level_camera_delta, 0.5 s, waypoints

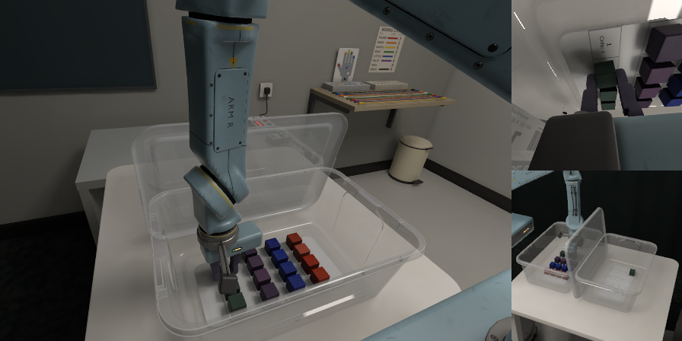R -44 411 336, 0 100 -1, 88 0 47, 25. Base. Camera 441, 3 49 87, 100 -6 0

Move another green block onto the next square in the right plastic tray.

R495309517499501500475
